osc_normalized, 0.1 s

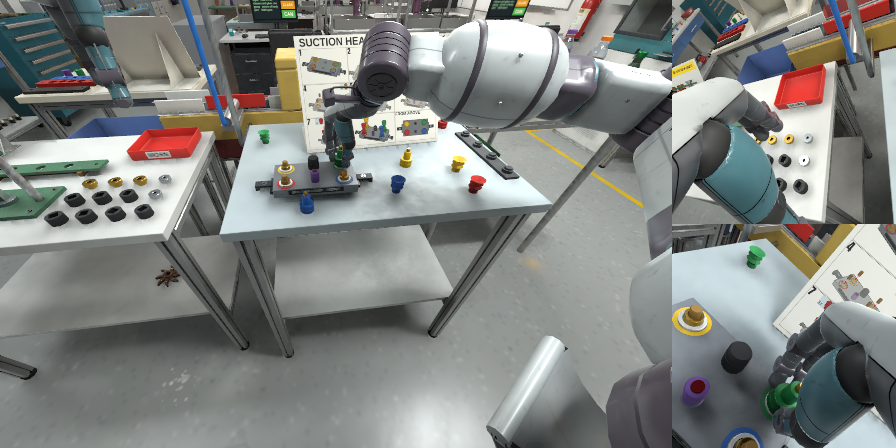R 672 -406 56, 0 0 -100, 97 -25 0, 19, tips 15 38 152, 35 75 154, 8 79 154. L 768 -44 265, 0 0 -100, -100 0 0, 119, tips 22 14 152, 30 -130 154, 6 -130 154. Base. Camera 241 -50 374, 55 -44 -71, -62 -78 0

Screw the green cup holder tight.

[0.000, 0.000, 0.000, 0.000, 0.000, 0.000, 0.92, -0.047, -0.101, 0.044, 0.012, 0.042, 0.016, 0.006, 0.047, 0.023, 0.000, 0.000, 0.000, 0.000, 0.000, 0.000, -1.00, 0.000, 0.000, 0.000, 0.000, 0.000, 0.000, 0.000, 0.000, 0.000, 0.000, 0.000, 0.000]
